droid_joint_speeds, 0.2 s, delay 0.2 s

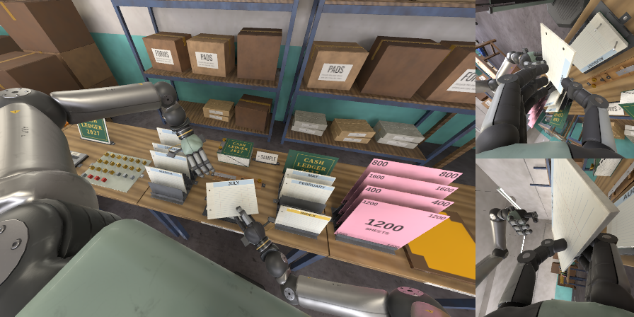R joints 37 21 -119 92 58 8 -147, 380 150 206, 49 86 15, 19 7 -98, 0, tips 0 10 133, 23 27 147, 0 27 147, -23 28 147. L joints 103 71 -112 102 -72 40 -16, 427 306 319, -23 -58 -79, 69 47 -55, 21, tips 0 20 145, 23 -18 146, 0 -18 146, -23 -18 146. Torso joints 935. Base. Camera 126 35 819, 60 27 -75, 41 -91 0

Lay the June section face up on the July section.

[-0.21, -0.29, 0.28, -0.07, -0.04, -0.76, -0.10, 1.00, 0.000, 0.000, 0.000, 0.000, 0.000, 0.000, 0.000, 0.000, 0.000, 0.000, 0.000, 0.000, 0.03, 0.36, 0.02, -0.05, 0.05, -0.39, -0.74, 0.84, 0.000, 0.000, 0.000, 0.000, 0.000, 0.000, 0.000, 0.000, 0.000, 0.000, 0.000, 0.000, 0.000, 0.000, 0.000, 0.00]
